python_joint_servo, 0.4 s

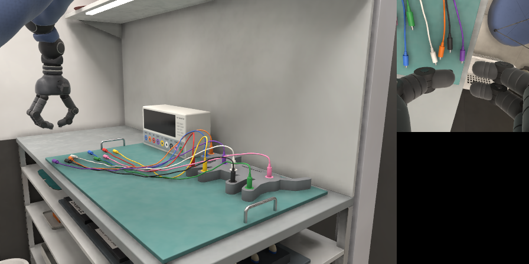R joints 138 18 -113 127 -52 31 26, 526 53 1035, 0 8 -100, -100 7 1, 20, tips 0 -22 158, 15 21 160, -15 21 160. Torso joints 554. Base. Camera -11 -1005 1230, 76 61 -19, 63 -78 0
arm.servo_j([2.405, 0.320, -1.968, 2.214, -0.909, 0.539, 0.447])
arm.gripper.move(0.020)
arm.move_thumb(0.000, -0.022, 0.158)
arm.move_index(0.015, 0.021, 0.160)
arm.move_middle(-0.015, 0.021, 0.160)
torso.move(0.554)
base.move(0.000, 0.000, 0.000)

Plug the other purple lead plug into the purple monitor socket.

arm.servo_j([2.312, 0.270, -2.022, 2.239, -0.878, 0.393, 0.459])
